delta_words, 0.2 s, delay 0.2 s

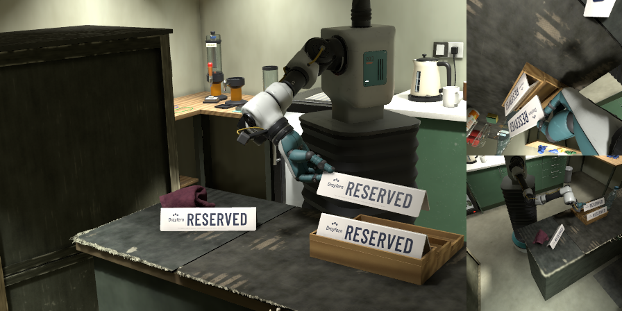R 195 430 1406, 77 10 -63, 6 97 22, 0, tips 15 38 123, 16 52 125, 6 45 63, -10 43 56, -22 42 51. Base. Camera 600, -1 26 97, 100 5 0

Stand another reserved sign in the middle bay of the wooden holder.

R right 40 down 9 away 7 tipaway 8 tipleft 5t506537479i509462475m500500500r500500500l500500500 B500500500
